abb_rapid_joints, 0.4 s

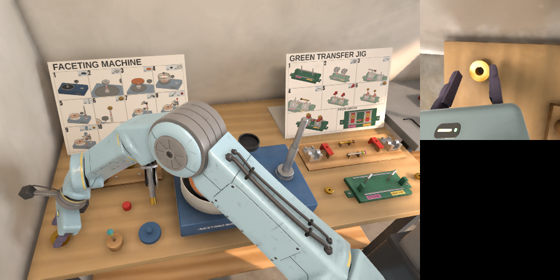R joints 48 58 14 79 33 34 80, 642 -366 42, 59 16 -79, 24 -97 -1, 54. Torso joints 477. Base. Camera 344 29 690, -16 -69 -71, -98 19 4
MoveAbsJ [48.2,57.5,14.2,79.1,33.3,34.2,80.3], vmax, fine, tool0;
g_MoveTo 53.6;
Set_torso [476.9];
Set_base [0.0,0.0,0.0];

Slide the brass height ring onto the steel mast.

MoveAbsJ [48.4,59.3,14.7,78.4,33.6,33.4,79.2], vmax, fine, tool0;
Set_base [0.1,0.0,0.0];
